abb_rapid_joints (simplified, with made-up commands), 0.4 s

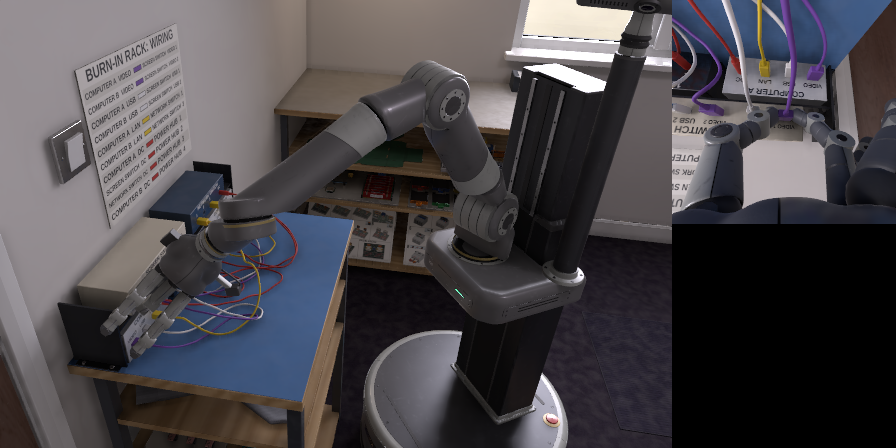R joints -17 30 -8 88 -58 40 -26, 813 9 110, 61 -37 -70, 50 86 -2, 14, tips 0 -18 174, 30 126 156, 0 19 178, -30 122 160. Torso joints 534. Base. Camera 811 856 756, -34 -78 -52, -92 38 3
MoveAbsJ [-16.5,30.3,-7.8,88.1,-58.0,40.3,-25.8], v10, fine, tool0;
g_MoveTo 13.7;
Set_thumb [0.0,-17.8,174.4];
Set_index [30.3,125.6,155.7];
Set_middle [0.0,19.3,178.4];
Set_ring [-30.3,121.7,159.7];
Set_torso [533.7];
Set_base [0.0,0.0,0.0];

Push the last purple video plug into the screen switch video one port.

MoveAbsJ [-16.6,30.3,-7.8,88.2,-58.0,40.5,-25.7], v10, fine, tool0;
g_MoveTo 21.2;
Set_thumb [0.0,-22.2,174.1];
Set_index [30.3,125.9,155.5];
Set_middle [0.0,23.4,178.2];
Set_ring [-30.3,122.7,159.7];
Set_base [-0.2,0.0,0.0];
